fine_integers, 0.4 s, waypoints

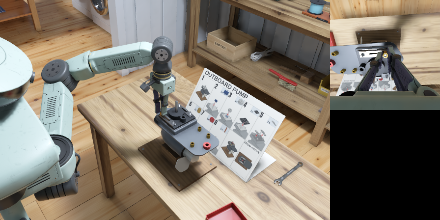R 674 94 261, -1 0 -100, 6 100 0, 12. Base. Camera 112 -639 1008, 48 61 -63, 79 -61 0
67398,9446,26081,-958,-31340,72,1208,0,0,0

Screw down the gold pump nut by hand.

67472,9556,26086,-1633,-31350,-1,2708,2,17,1
